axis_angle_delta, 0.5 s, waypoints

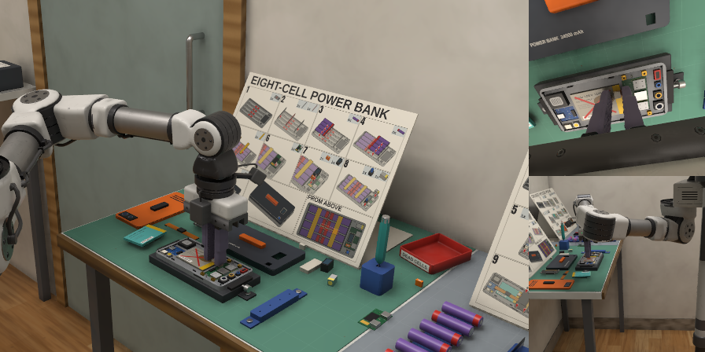R 629 -1 889, 0 0 -100, 26 -96 0, 16. Base. Camera 132 -912 1466, 51 77 -38, 84 -53 3

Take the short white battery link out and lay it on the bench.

position: 0.0 -0.1 0.0; gripper: 0.0
base: 0.0 0.0 0.0
